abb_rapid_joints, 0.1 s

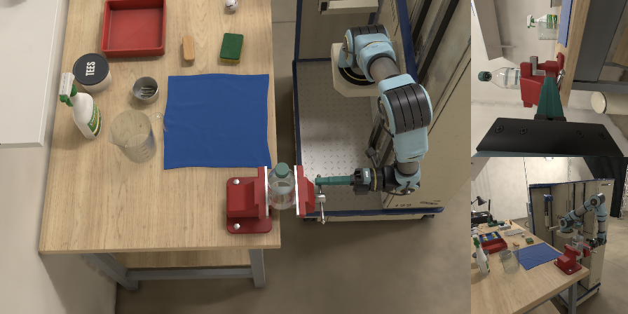R joints -3 49 12 130 -80 100 91, 530 -282 50, 1 -100 1, 2 -1 -100, 0. Torso joints 643. Camera 1110 -425 1612, -39 -6 -92, 1 100 -6
MoveAbsJ [-3.2,49.0,12.0,129.8,-79.8,99.9,91.0], vmax, fine, tool0;
g_MoveTo 0.0;
Set_torso [642.9];

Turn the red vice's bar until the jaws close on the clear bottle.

MoveAbsJ [-3.4,53.2,11.3,127.7,-79.8,99.1,92.8], vmax, fine, tool0;
